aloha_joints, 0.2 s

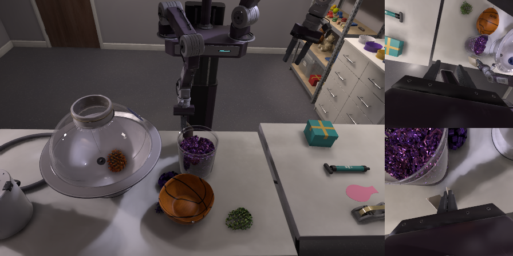R joints -21 92 113 10 -44 12, 345 -114 140, 34 0 -94, 0 -100 1, 0. L joints 40 18 101 14 66 -44, 356 358 584, 8 -23 -97, 4 -97 23, 50. Torso joints 946. Camera 1341 -133 1072, -74 5 -68, 3 100 4
[0.697, 0.319, 1.768, 0.251, 1.151, -0.765, 0.46, -0.363, 1.613, 1.966, 0.180, -0.772, 0.209, 0.00, 0.946]

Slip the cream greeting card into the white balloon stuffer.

[0.697, 0.318, 1.769, 0.251, 1.150, -0.766, 0.46, -0.363, 1.499, 2.094, 0.178, -0.786, 0.213, 0.00, 0.946]
